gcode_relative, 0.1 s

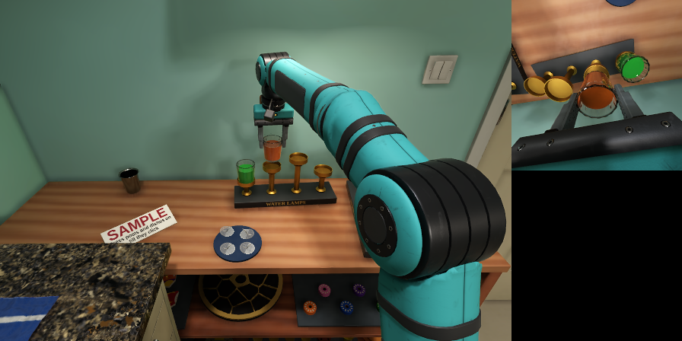R 841 137 213, 8 0 -100, 2 100 0, 59. Base. Camera 46 242 609, 85 -5 -53, -8 -100 -2

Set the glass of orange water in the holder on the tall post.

G91 G1 X0.0 Y0.0 Z0.0 A0.0 B0.0 C0.0 S54.1
